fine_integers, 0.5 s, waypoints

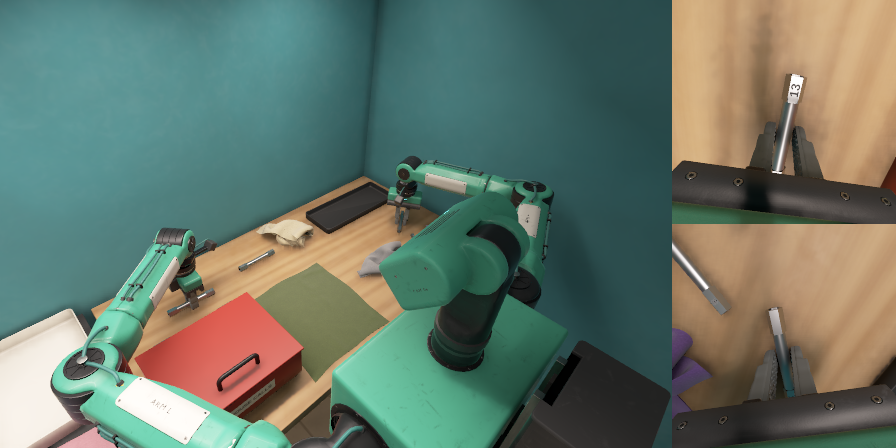R 561 -581 13, 0 0 -100, 84 55 0, 17. L 709 138 12, 0 0 -100, -100 4 0, 20. Base. Camera -63 374 841, 56 -56 -61, -69 -72 3
56138,-58143,1318,14974,27602,-19,1682,70870,13839,1204,21780,-22595,45,1990,0,0,0

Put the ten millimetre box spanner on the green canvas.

56157,-58134,1311,14987,27619,-3,975,70880,13794,1114,21779,-22595,25,1390,2,-4,-2
